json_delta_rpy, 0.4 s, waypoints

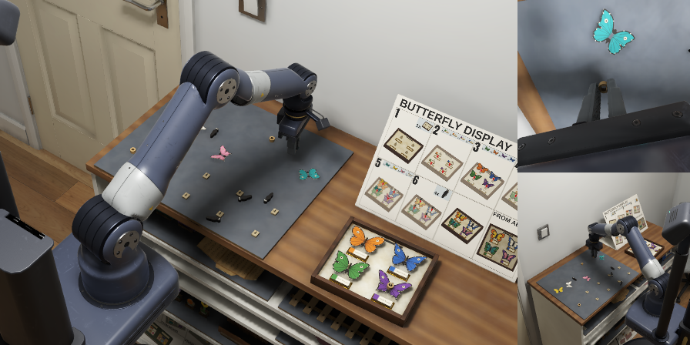R 640 -98 57, 1 0 -100, -99 -15 -1, 13. Base. Camera -619 -777 1443, 59 37 -72, 55 -83 3

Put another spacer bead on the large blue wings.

{"arm": {"position": {"x": -51.2, "y": -148.6, "z": 29.8}, "rotation": {"roll": 0.0, "pitch": 0.2, "yaw": -2.0}, "grip": 0.00}}
